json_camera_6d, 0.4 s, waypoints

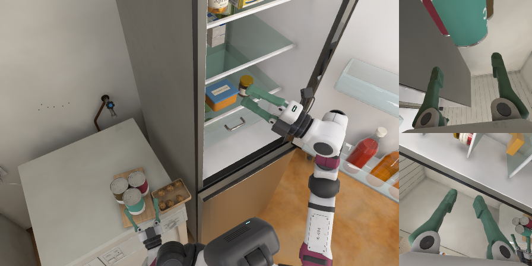R 127 -90 686, -84 -51 18, -7 43 90, 36. L -222 281 1046, -36 -90 25, -91 28 -31, 100. Camera 1145, 0 -61 -79
{"right": {"position": [0.127, -0.090, 0.686], "rotation": [0.537, -0.741, 0.403, -0.074, 0.434, 0.898], "gripper": 0.036}, "left": {"position": [-0.222, 0.281, 1.046], "rotation": [-0.210, 0.339, 0.917, -0.907, 0.282, -0.312], "gripper": 0.100}}

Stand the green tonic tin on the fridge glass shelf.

{"right": {"position": [0.138, -0.093, 0.682], "rotation": [0.555, -0.735, 0.389, -0.082, 0.417, 0.905], "gripper": 0.036}, "left": {"position": [-0.234, 0.332, 1.088], "rotation": [-0.059, 0.534, 0.844, -0.906, 0.327, -0.270], "gripper": 0.100}}
